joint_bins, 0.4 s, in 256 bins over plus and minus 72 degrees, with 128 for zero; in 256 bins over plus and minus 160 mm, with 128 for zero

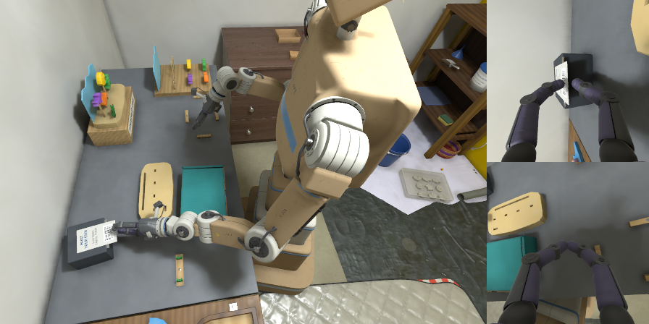R joints 3 -8 -9 107 -27 -78 124, 426 -105 133, 49 28 -83, 9 -96 -27, 0, tips 0 -8 145, 0 6 146. L joints 13 19 -34 63 25 -6 41, 560 341 78, 95 10 -31, -29 -16 -94, 11, tips 0 15 146, 0 -13 146. Torso joints 629. Base. Camera 171 632 926, 4 -60 -80, -99 -15 7

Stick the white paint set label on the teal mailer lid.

128 128 128 128 128 128 128 0 128 128 128 128 128 128 132 127 129 122 125 130 129 0 128 123 129 128 131 128 128 128 128 128
